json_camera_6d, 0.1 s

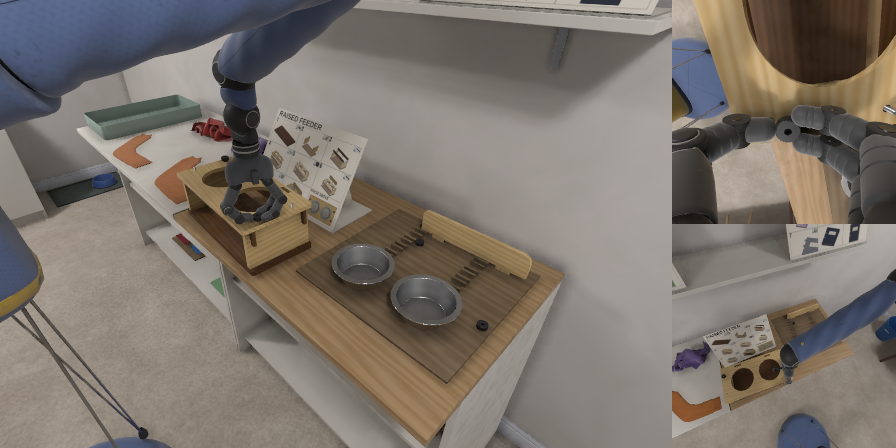R -201 -12 966, 0 83 56, 89 -25 38, 14, tips 0 -19 158, 15 16 160, -15 20 160. Base. Camera 685, 0 -83 -56
{"arm": {"position": [-0.201, -0.012, 0.966], "rotation": [-0.452, -0.498, 0.740, 0.892, -0.251, 0.376], "gripper": 0.014, "thumb": [0.000, -0.019, 0.158], "index": [0.015, 0.016, 0.160], "middle": [-0.015, 0.020, 0.160]}, "base": [0.000, 0.000, 0.000]}

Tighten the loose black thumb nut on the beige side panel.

{"arm": {"position": [-0.201, -0.012, 0.967], "rotation": [-0.043, -0.557, 0.829, 0.999, -0.025, 0.035], "gripper": 0.000, "thumb": [0.000, -0.017, 0.157], "index": [0.015, 0.014, 0.159], "middle": [-0.015, 0.017, 0.159]}, "base": [0.000, 0.000, 0.000]}
